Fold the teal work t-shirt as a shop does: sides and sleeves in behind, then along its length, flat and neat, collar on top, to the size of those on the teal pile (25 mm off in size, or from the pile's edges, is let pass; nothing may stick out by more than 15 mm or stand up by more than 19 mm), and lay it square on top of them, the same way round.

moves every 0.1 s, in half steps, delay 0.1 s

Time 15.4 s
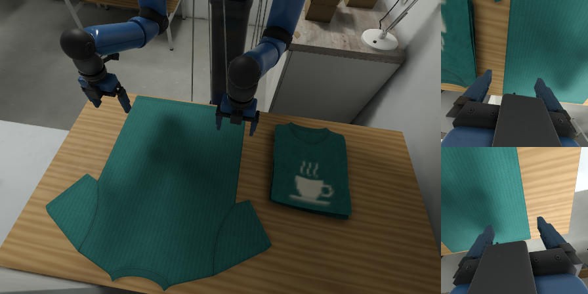C559 R413651379500600500402500519094e444617449 L515651359500600500402500520094e548617427

hold
R503500496 L503500506
R510500487498498500495 L504502514500500500495
R521500473494494501500 L507502525
R529500462492492499491 L512504535500500500496
R534500453490492499500 L516506544
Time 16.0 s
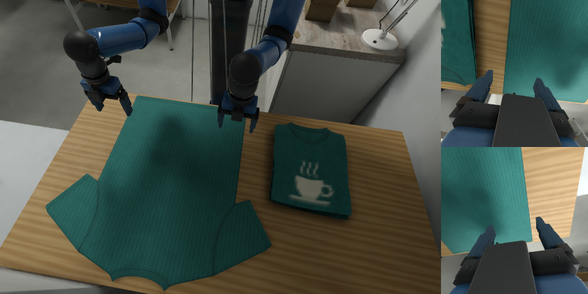C559 R417651374500600497401500516085e444617448 L516651363500600500402500520085e549617430

R540500447490490501496 L517506552500500500496
R543500442490488501500 L517506556
R543500442488490500496 L517508556500500500496
R543502442488490500500 L517508554
R543502442488488500496 L517508554500500500496
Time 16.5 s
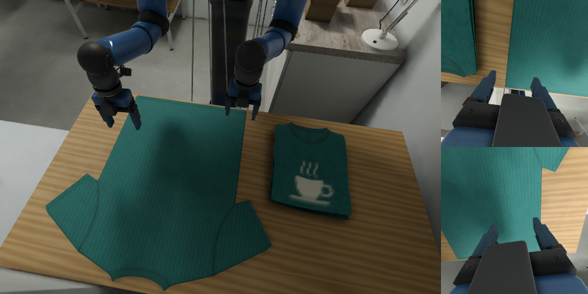C559 R428652359500599488400501507077e445616442 L520654377500600500402500520077e556619443

R545500440488488500500 L517508556
R545500440488490500496 L519508556502500500496
R545500442488490500500 L519508556
R543500442488488500496 L517508556500500500496
R543500442488488500500 L517506556
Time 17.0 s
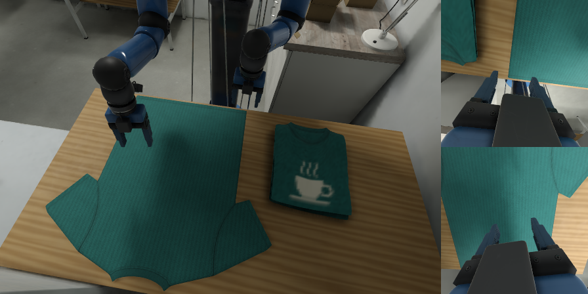C559 R440652343502597477400501496065e447614435 L525656393500600500402500520065e565617457

R543500442488490500496 L517506556500500500496
R541498444488490500500 L517506552
R536500451490490501500 L516506546
R529500462492492501500 L512506535
R521498473494496499500 L507504525
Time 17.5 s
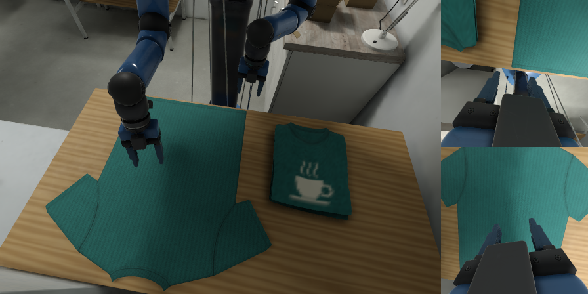C559 R451653328504595468401500486061e450610426 L530657407500600500402501520061e575613470

R512500484496498499500 L504502516
hold
hold
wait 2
B500499500
B500494500
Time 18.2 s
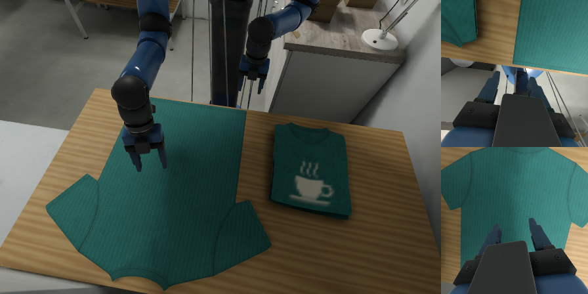C559 R453653325505594466401500485061e451609424 L530658409500600500402500520061e578611472

B500486500
B500476500
B500467500
B499459500
B499453500
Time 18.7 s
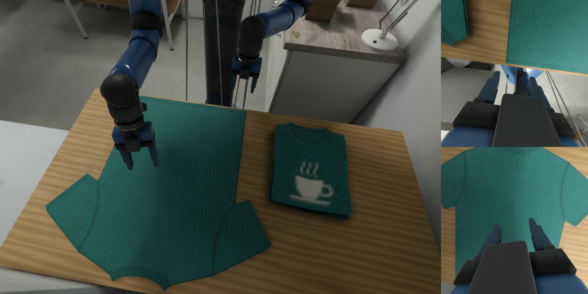C559 R445652327505594466401500485061e441609426 L522658411500600500402500520061e568611474

B499448500
B500446500
B500445500
B499445500
B499446501
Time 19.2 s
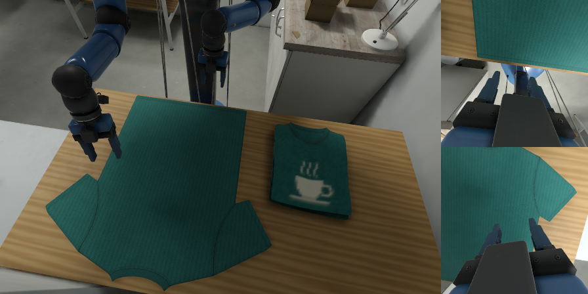C559 R416652333505594466401500485061e413609432 L493658417500600500402500520061e541611480

B500450501
B500454500
B499462500
B499470500
L506500499 B500479500
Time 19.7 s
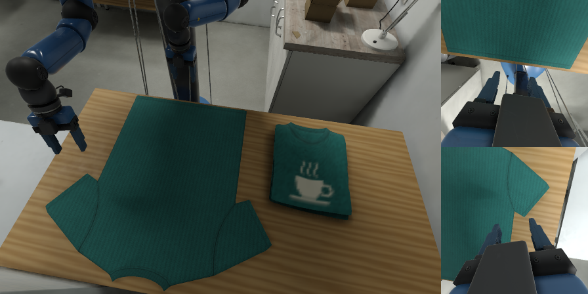C559 R390653339506594466401501485061e387609437 L467658423501600500402501520061e515611486

B500488500
hold
hold
hold
hold
